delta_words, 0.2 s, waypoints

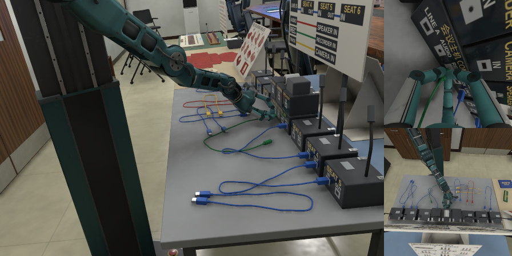R 262 469 1064, 86 51 -4, 27 -51 -82, 5, tips 0 -14 152, 3 2 147, -13 7 152. Base. Camera 508, -4 43 90, 99 10 0

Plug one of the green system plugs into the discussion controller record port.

R right 1 up 1 tipaway 0 close 5t499510495i498499499m512490492 B500500500
